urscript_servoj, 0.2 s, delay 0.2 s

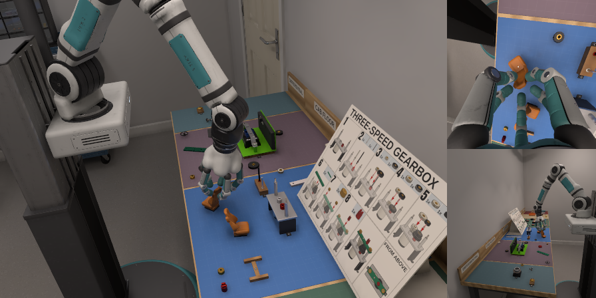R joints 35 33 119 4 44 8, 382 -211 83, -20 19 -96, 67 -69 -28, 34, tips 0 -25 147, 23 -8 146, 15 20 146, -15 20 146, -23 -8 147. Torso joints 771. Base. Camera 313 -1048 709, 10 85 -52, 98 -18 -11
servoj([0.6126, 0.5796, 2.0683, 0.0680, 0.7688, 0.1338])
rq_move(200)
set_thumb([0.000, -0.025, 0.147])
set_index([0.023, -0.008, 0.146])
set_middle([0.015, 0.020, 0.146])
set_ring([-0.015, 0.020, 0.146])
set_little([-0.023, -0.008, 0.147])
set_torso([0.771])
set_base([0.000, 0.000, 0.0000])

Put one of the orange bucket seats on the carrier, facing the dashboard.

servoj([0.6133, 0.5868, 2.0735, 0.0693, 0.7550, 0.1312])
set_thumb([0.000, -0.025, 0.146])
set_index([0.024, -0.007, 0.146])
set_little([-0.024, -0.008, 0.147])
set_base([0.000, 0.000, 0.0001])
